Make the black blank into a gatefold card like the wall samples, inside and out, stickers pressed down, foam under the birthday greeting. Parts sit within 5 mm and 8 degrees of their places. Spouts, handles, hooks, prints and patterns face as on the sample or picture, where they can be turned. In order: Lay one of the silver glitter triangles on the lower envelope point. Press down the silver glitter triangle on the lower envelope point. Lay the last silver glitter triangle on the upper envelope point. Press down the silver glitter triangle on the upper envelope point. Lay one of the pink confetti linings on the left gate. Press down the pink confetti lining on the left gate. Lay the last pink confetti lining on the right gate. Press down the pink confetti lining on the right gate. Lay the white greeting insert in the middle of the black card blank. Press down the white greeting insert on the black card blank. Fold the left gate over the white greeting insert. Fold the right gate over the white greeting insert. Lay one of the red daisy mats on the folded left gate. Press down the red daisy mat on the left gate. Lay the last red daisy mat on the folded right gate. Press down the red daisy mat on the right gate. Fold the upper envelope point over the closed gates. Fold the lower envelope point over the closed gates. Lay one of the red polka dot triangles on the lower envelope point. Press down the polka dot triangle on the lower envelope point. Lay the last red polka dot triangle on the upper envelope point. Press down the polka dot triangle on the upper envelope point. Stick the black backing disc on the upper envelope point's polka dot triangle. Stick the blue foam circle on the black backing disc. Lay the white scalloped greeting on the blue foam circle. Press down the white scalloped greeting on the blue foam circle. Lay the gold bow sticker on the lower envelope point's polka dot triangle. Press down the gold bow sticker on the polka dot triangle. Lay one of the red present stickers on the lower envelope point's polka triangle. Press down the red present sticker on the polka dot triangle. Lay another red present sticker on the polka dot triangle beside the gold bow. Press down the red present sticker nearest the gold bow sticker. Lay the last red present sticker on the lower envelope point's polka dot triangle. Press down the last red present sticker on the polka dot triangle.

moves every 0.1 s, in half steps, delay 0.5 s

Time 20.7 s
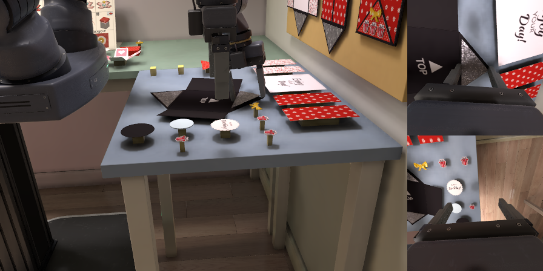C525 R505545394500600500505500400110e443438390 L526575461518598496595481476063e460464482

hold
L499494503
L497490499501500502460
L490492485503500510460
L481496471503500519460
L478500464505500524500
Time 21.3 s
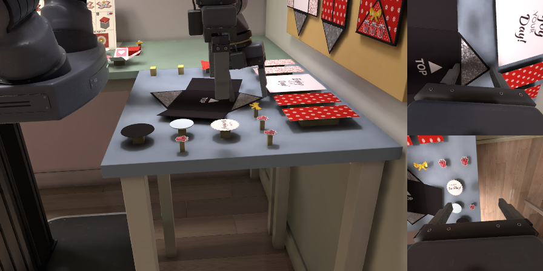C525 R505545394500600500505500400110e443438390 L526575461518598495595481476071e460464482

L480500465505500524460
L487502479503500514472
L494504496
L496508502
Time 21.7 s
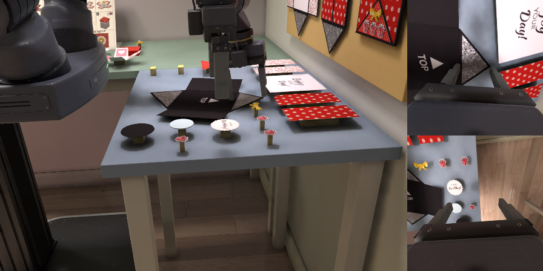C525 R505545394500600500505500400110e443438390 L525573458513599497596486475063e460465481

L498510501
L498514501
L498516501
L498510501
